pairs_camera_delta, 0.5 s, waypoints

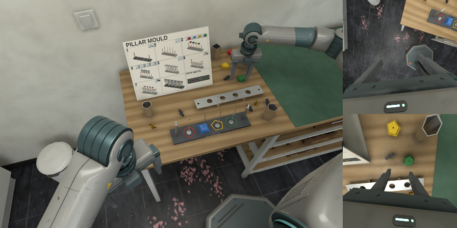R 353 -192 1106, 5 56 83, 100 -3 -4, 65. L -92 188 562, 5 55 83, 79 -53 31, 128. Base. Camera 897, -5 -55 -83

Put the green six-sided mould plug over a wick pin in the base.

R: position x=+32 y=-26 z=+37 rotation rx=+0.3 ry=+1.2 rz=+1.8 grip=-1 | L: position x=+0 y=+0 z=+0 rotation rx=+0.0 ry=+0.1 rz=+0.0 | base forward=+0 left=+0 turn_left=+0.0
